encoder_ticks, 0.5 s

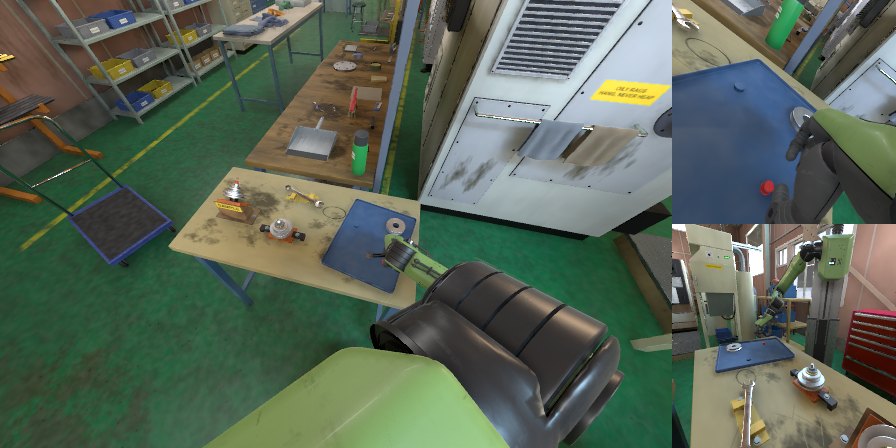R joints -25 38 112 -66 69, 343 -395 902, 0 0 -100, 70 -71 0, 18, tips 17 24 106, 17 70 108, 6 44 74, -10 40 66. Torso joints 868. Base. Head -32 54. Camera 111 -40 1614, 50 -31 -80, -53 -85 0
1764,2482,3322,1300,2830,18,17,24,106,17,70,108,6,44,74,-10,40,66,868,0,0,2048,1684,2658

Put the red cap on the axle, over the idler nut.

1757,2482,3307,1324,2823,18,17,24,107,17,70,108,6,44,74,-10,40,66,868,0,0,2048,1684,2658
